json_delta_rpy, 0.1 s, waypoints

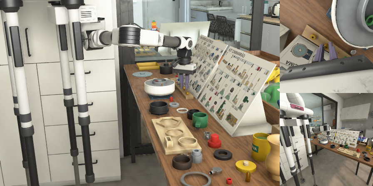R 632 -255 45, 0 0 -100, -53 85 0, 17. Base. Camera -273 -1662 527, 40 87 -29, 90 -43 -3

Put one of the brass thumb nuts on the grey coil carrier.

{"arm": {"position": {"x": -15.9, "y": 20.6, "z": 56.0}, "rotation": {"roll": -0.1, "pitch": -0.1, "yaw": 9.3}, "grip": 0.08}, "base": {"forward": 0.3, "left": 0.1, "turn_left": 0.0}}
